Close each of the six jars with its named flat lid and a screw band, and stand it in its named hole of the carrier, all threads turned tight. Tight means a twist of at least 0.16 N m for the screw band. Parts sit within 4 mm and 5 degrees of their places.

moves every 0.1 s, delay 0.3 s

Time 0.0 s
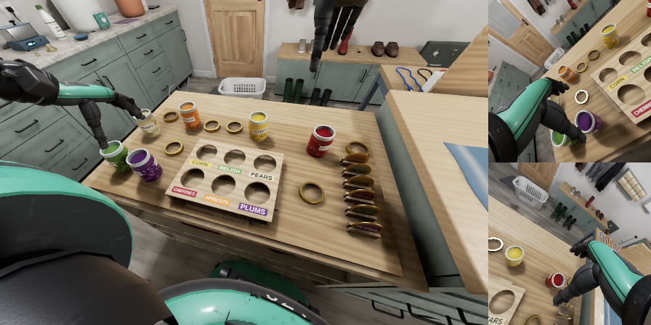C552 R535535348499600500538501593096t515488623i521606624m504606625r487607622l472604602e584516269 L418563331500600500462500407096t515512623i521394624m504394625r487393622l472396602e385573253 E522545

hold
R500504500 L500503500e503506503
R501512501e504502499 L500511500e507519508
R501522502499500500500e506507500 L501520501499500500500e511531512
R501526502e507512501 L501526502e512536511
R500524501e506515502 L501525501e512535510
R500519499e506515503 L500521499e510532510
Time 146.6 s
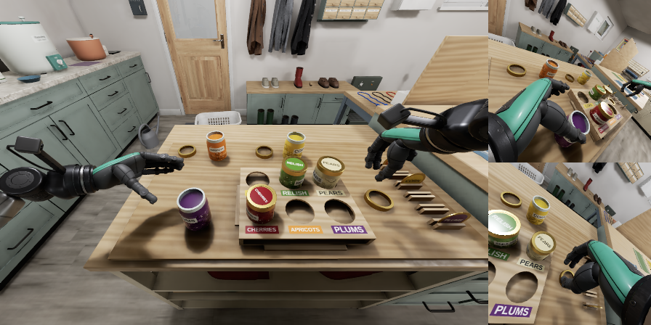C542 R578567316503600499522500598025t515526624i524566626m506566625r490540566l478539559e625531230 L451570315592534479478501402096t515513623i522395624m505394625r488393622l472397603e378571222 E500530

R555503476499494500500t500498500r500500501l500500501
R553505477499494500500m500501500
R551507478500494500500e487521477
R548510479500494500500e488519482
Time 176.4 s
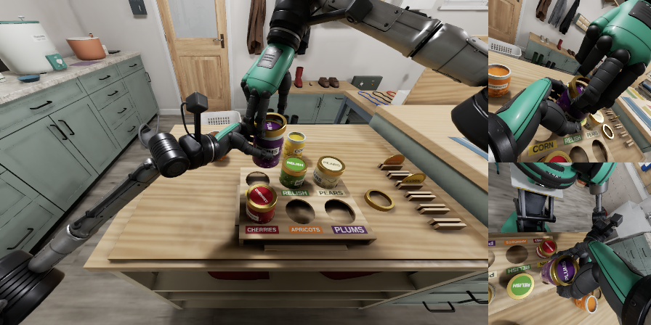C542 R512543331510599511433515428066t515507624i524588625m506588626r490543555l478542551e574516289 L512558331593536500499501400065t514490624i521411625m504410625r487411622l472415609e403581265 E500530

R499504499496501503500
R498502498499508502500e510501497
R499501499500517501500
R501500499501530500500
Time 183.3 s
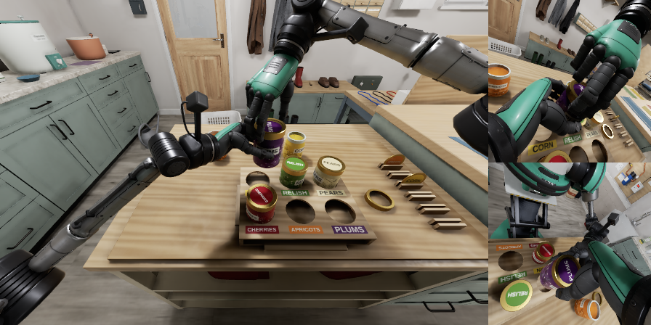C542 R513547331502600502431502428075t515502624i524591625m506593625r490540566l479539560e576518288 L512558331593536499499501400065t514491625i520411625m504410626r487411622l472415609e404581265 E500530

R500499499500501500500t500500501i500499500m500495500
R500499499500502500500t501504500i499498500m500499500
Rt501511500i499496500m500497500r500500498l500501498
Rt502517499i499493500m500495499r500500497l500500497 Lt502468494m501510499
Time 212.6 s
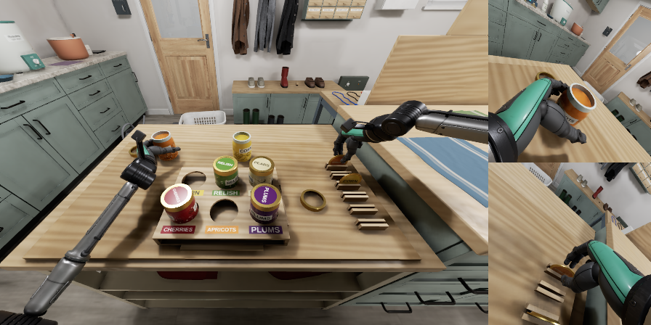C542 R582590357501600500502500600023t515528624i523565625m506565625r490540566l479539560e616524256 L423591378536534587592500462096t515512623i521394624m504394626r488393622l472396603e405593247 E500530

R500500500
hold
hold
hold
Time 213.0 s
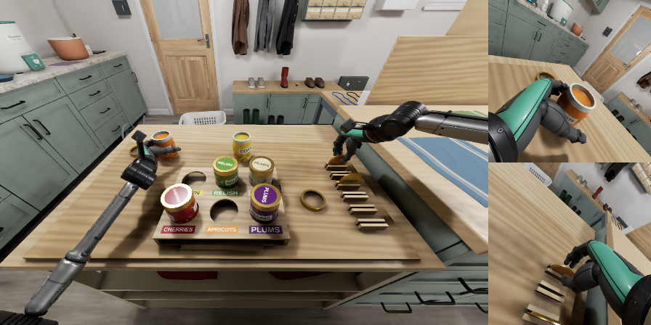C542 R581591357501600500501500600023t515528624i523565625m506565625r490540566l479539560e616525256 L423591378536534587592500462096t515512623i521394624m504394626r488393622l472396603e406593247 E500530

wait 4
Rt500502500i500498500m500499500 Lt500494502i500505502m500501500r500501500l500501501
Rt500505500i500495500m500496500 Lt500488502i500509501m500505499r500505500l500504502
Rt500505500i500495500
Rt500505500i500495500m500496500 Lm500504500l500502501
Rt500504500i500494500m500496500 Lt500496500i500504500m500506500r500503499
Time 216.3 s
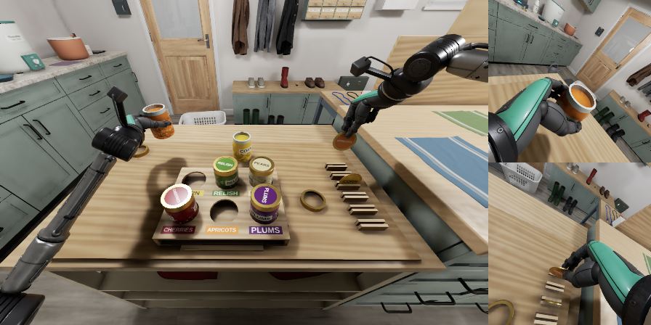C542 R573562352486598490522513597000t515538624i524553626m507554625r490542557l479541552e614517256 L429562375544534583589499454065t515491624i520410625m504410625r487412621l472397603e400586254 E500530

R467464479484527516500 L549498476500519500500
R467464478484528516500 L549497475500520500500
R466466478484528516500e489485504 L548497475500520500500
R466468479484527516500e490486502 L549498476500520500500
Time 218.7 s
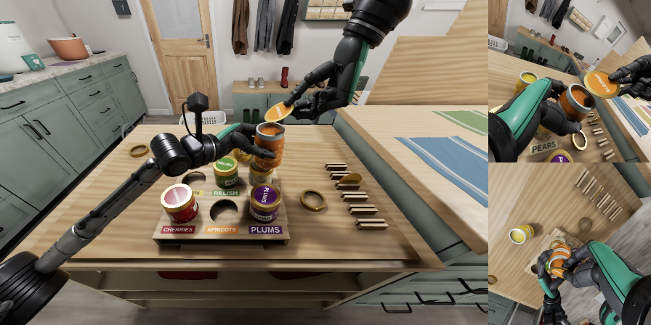C542 R522535332415553500553585496000t515538624i524553626m506554625r490543556l478542551e601502265 L513558331594534499499500400065t515491624i520410625m504410625r487412621l472397603e405582265 E500530

R498506499499500499500 L500498499
hold
hold
hold
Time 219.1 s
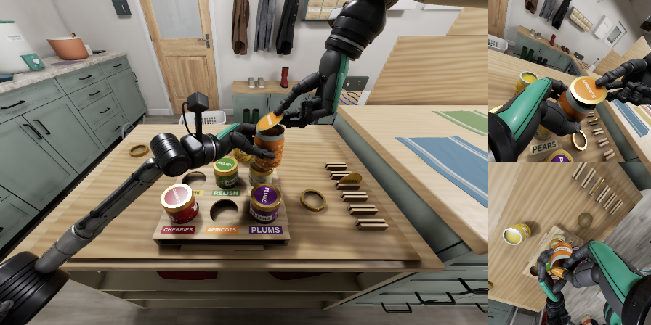C542 R518540332416555500554583490000t515538624i524553626m506554625r490543556l478542551e598502268 L513558331594534499499500400065t514491624i520411625m504410625r487411621l472397603e405582264 E500530

hold
R501500500t502509497i499494498m500497499
Rt501503499i500498499m500499499
R501501499t500499500i500501500m500501500
Rt500499500i499502500m500501500
R501501499t500498500i500502500m500502500 Lt503468494
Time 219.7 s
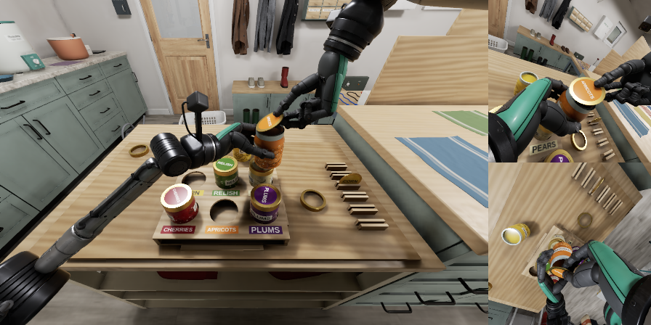C542 R518540332417555500555583490000t515538624i524553626m506554625r490543556l478542551e598502269 L513557331594534499499500400065t514491624i520411625m504410625r487411621l472397603e405582265 E500530

Rt500498500i500502500m500503500
R503501500t500495500i500506500m500505500r500499501l500499501
R505502499t500497500i499507500r500499502
R507503499i499505499r500499505l500499504
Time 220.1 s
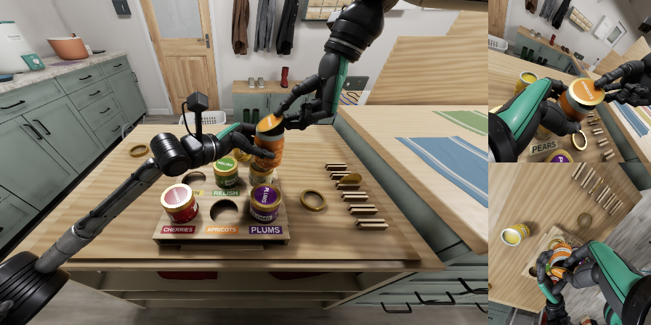C542 R519541332417555500555583490004t515536625i524555626m506556625r490543556l478542551e598503269 L513557331594534499499500400065t514491624i520411625m504410625r487411621l472397603e405582265 E500530

R507503499r500499504l501499504
R508503500r500498507l501499506
R509502499r500500504
R511500499r500501503l500500503
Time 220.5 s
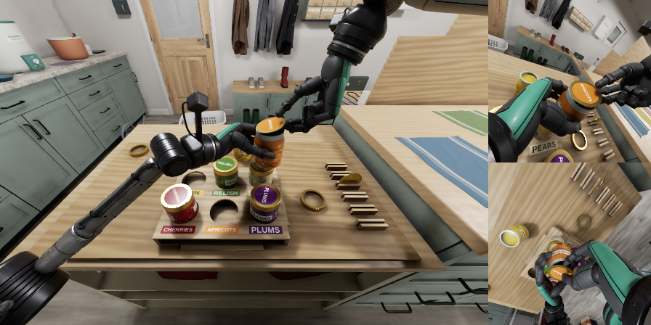C542 R520542332417555500555583490013t515533625i523561626m506561625r490542558l478541552e599504268 L513557331594534499499500400065t514491624i520411625m504410625r487411621l472397603e405582264 E500530

R511497499r500500502l500500502
R507497499 Lt504468494
hold
R500499500r500500501
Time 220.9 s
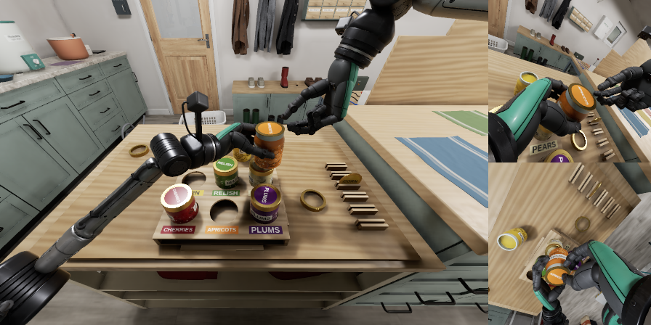C542 R524543331417555500555583490014t515533625i523561625m506561625r490541564l479540558e601505266 L513557331594534499499500400065t514491624i520411625m504410625r487411621l472397603e405582264 E500530

hold
Rt500497500i501502500m500503500r500500501
R503498499502497500500t500492500i501508500m500509500 L500498499500500502500
R506495500504492499500t500486500i500513500m500514500e501497497 L500497500501500503500
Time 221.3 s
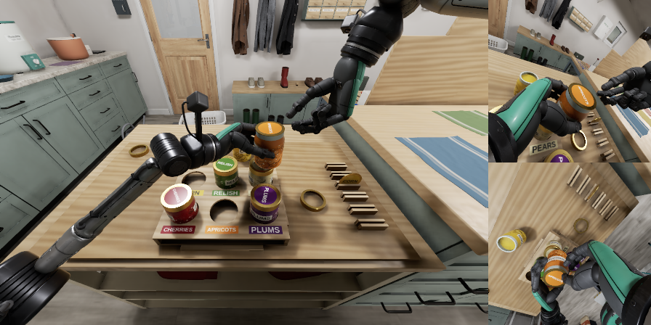C542 R526542332417555500555583490014t515533625i523561625m506561625r490540565l479539559e602505266 L513557331594534499499500400065t514491624i520411625m504410625r487412621l472397603e405582265 E500530

R511492500508486497500t500483500i500517500m500517500 L500496500501501504500
R514490500511481496500t500482500i500518500m500517500 L500496500501501504500
R516494499514476495500t500481500i500518500m500518500
R516500498515472494500t500481500i500518500m500518500
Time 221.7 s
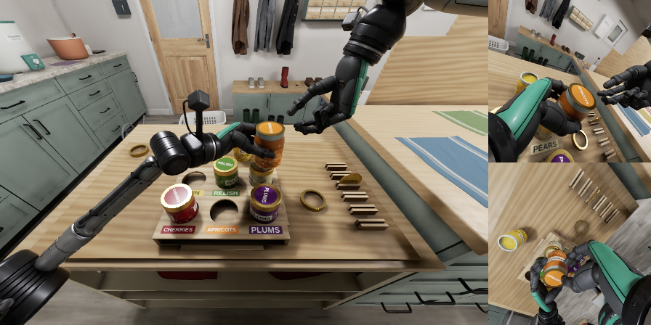C542 R527542332417555497555583495028t515526625i524568625m506569625r490540566l479539559e602505265 L513557331593536499499500400065t515491624i520411625m504410625r487412621l472397603e405582265 E500530

R514510497516469494500t500486500i500513500m500513500
R512517496517469494500e511508491
R511522494517469494500m500503500
R510522493517469494500
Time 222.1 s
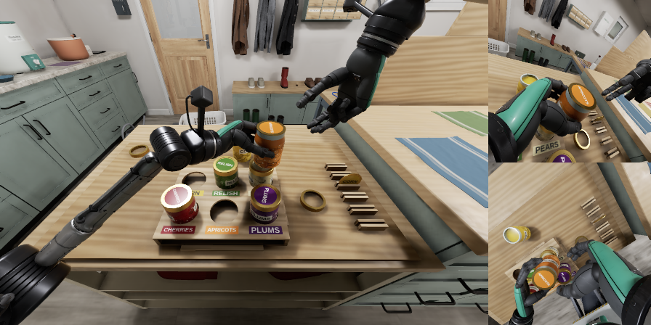C542 R534540331424563482557577528073t515503625i524591626m507591625r490540566l479539559e605506264 L513557331592540498498501400065t515491624i520411625m504410625r487412621l472397603e405580267 E500530

R510524492517469494500
R510524492517469494500
R510524492517469494500
R510523492517469494500e513513484
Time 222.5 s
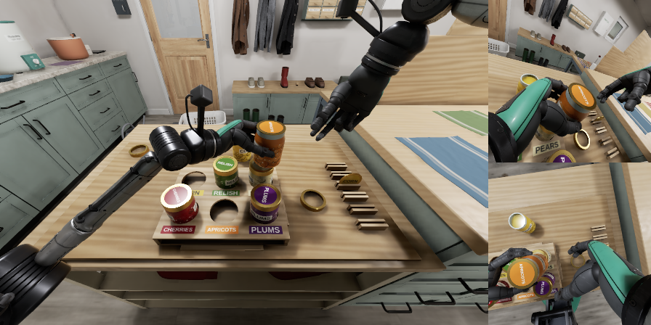C542 R539549328442574467540561568088t515495625i524598625m507598625r490540566l479539559e610510260 L513557331592539498498501400065t515491624i520411625m504410625r487412621l472397603e405580267 E500530

R510523492517470494500
R510523492517470494500
R509525492517469494500
R507525493517469494500
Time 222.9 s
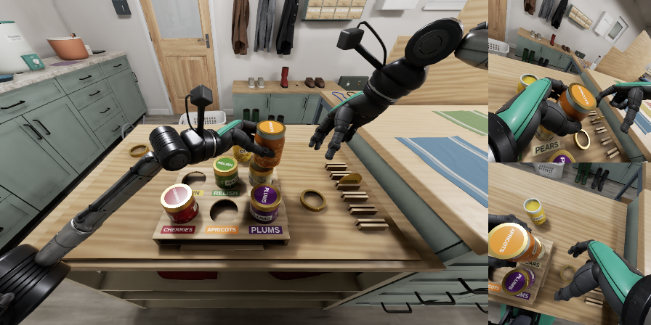C542 R544559325464587466508539592088t515495625i524598625m507598625r490540566l479539559e615517254 L513557331592539498498501400065t515491624i520411625m504410625r487412621l472397603e405580267 E500530

R504526494516469494500
R502526495516470494500
R501524496515473494500
R501521497513477496500
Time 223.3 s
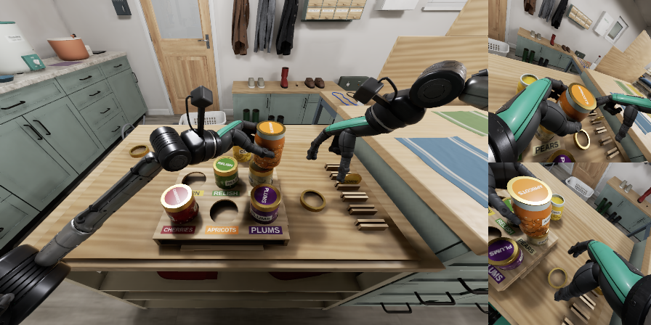C542 R548570323484596477468517593088t515495625i524598625m507598625r490540566l479539559e620524247 L513557331592539498498501400065t515491624i520411625m504410625r487412621l472397603e405580267 E500530

R500516498509483497500
R500510498506489498500
R499505499503494499500
hold
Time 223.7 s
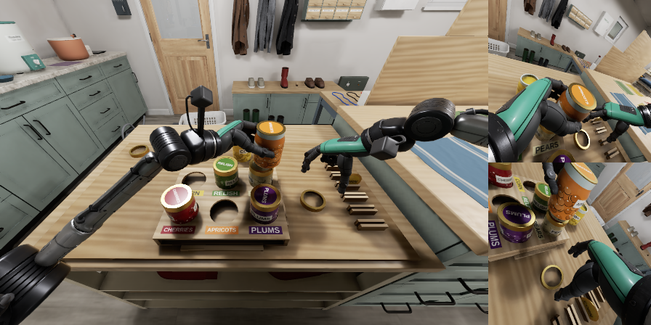C542 R549580322498600494435503576088t515495625i524598625m507598625r490540566l479539559e622529243 L513557331592539499498501400065t515491624i520411625m504410625r487412621l472397603e405580267 E500530

hold
hold
R500506499
R500514498
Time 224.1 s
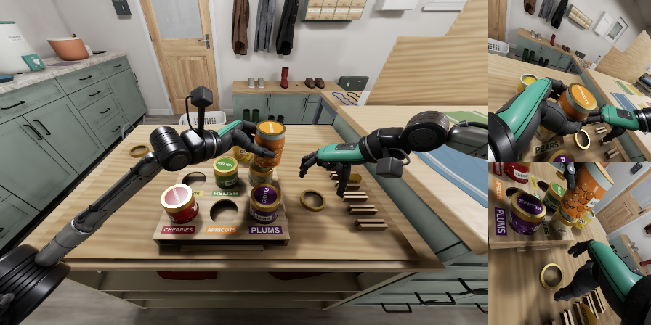C542 R549583322499600500428500569088t515495625i524598625m507598625r490540566l479539559e622530242 L513557331592539499498501400065t515491624i520411625m504410625r487412621l472397603e405580267 E500530

R500525497500500499500 Lt502468494r501505500
R500530498e501502501
R500529498e500501502
R500524499501500500500
R500519499
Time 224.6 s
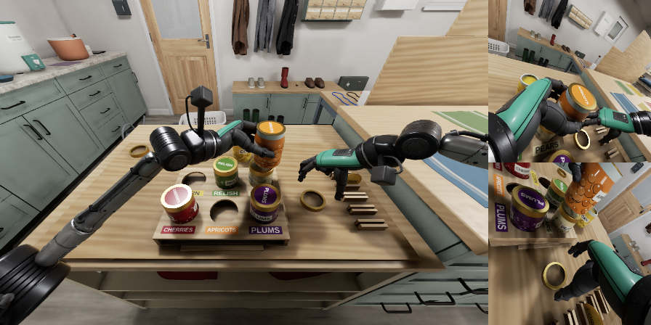C542 R549589321500600499428500569088t515495625i524598625m507598625r490540566l479539559e622531242 L513557331592539499498501400065t515491624i520411625m504410625r487412621l472397603e405580267 E500530

R500514499
R500507499
R500503500
hold
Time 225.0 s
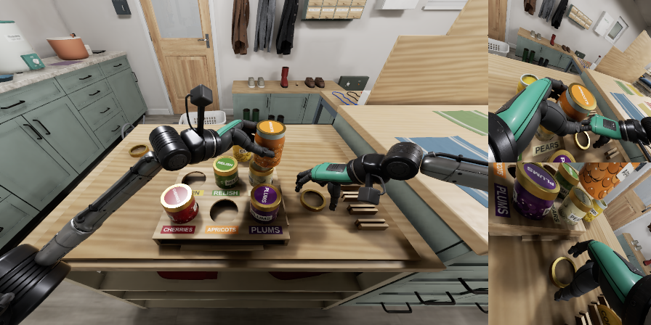C542 R549599321500600500428500569088t515495625i524598625m507598625r490540566l479539559e622532243 L513557331592539499498501400065t514491624i520411625m504410625r487412621l472397603e405580267 E500530

hold
R500499499t500501500i500497500m500497500
Rt500503500i500495500m500495500
Ri500495500
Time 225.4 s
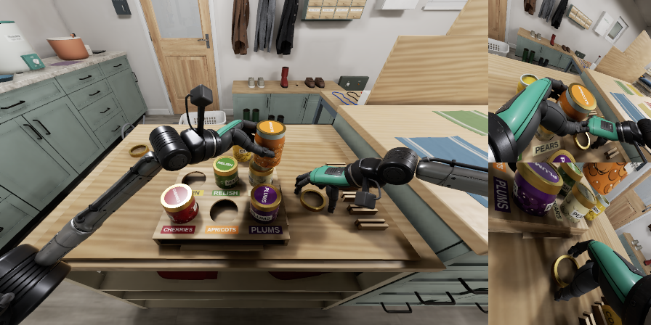C542 R549602321500600500428500569088t515495625i524598625m507598625r490540566l479539559e622532244 L513557331592539499498501400065t514491624i520411625m504410625r487412621l472397603e405580267 E500530

Rt500503500i500495500m500495500
Rt500503500i500495500m500495500
Ri500495500m500495500
Rt500503500i500495500m500495500
Ri500495500m500495500
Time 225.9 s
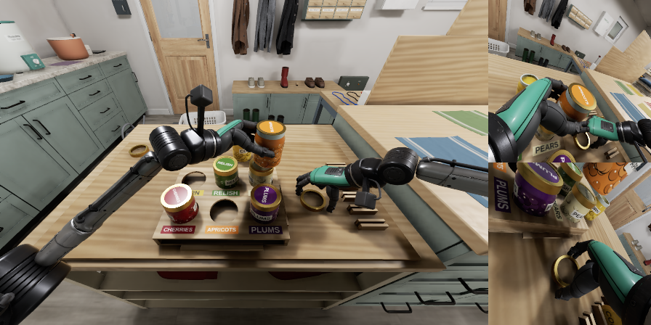C542 R549601321500600500428500569078t515499625i524591625m507593625r490540566l479539559e622532244 L513557331592539499498501400065t514491624i520411625m504410625r487412621l472397603e405580267 E500530

Rt500502500i500495500m500495500
Rt500502500i500495500m500495500
Rt500498500i500501500m500495500
Rt500504500i500499500m500499499r500500499
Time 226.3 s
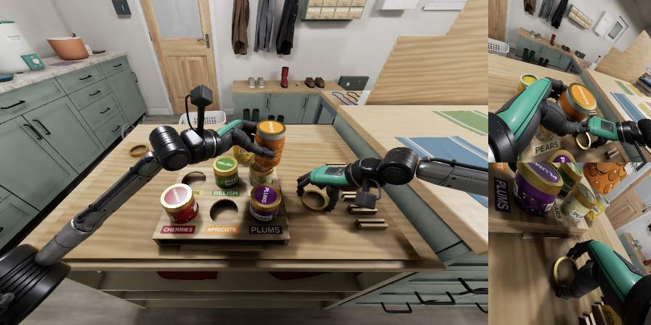C542 R549601321500600500428500569070t515502625i524586625m506586625r490540566l479539559e622532244 L513557331592539499498501400065t514491624i520411625m504410625r487412621l472397603e405580267 E500530

Rt500511501i499496500m500497499r500500497l500500498
Rt501517501i499493500m500496499l501500497
R500498500t500514500m500494499r500500497
R500493500i500492499m500493499r500500497l501501498
R500486500l500500498
